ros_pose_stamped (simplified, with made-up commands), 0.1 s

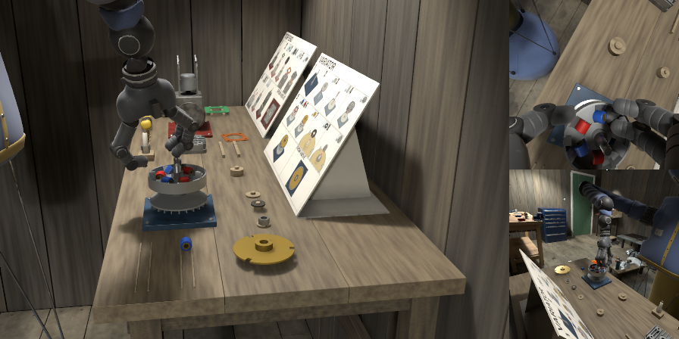R 543 -37 109, 3 33 -94, 79 57 23, 46, tips 0 -35 159, 15 33 160, -15 33 160. Base. Camera 827 -1050 456, -9 94 -34, 100 9 0
pose: {position: {x: 0.5428, y: -0.0374, z: 0.1088}, orientation: {x: -0.434, y: -0.885, z: -0.160, w: 0.059}}
gripper: {position: 0.0458}
thumb: {thumb_x: 0.0000, thumb_y: -0.0351, thumb_z: 0.1590}
index: {index_x: 0.0152, index_y: 0.0331, index_z: 0.1599}
middle: {middle_x: -0.0152, middle_y: 0.0332, middle_z: 0.1600}
base: {forward: 0.0000, left: 0.0000, turn_left: 0.000}

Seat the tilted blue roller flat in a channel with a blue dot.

pose: {position: {x: 0.5444, y: -0.0343, z: 0.0968}, orientation: {x: -0.448, y: -0.878, z: -0.156, w: 0.067}}
gripper: {position: 0.0459}
thumb: {thumb_x: 0.0000, thumb_y: -0.0349, thumb_z: 0.1595}
index: {index_x: 0.0152, index_y: 0.0336, index_z: 0.1597}
middle: {middle_x: -0.0152, middle_y: 0.0338, middle_z: 0.1599}
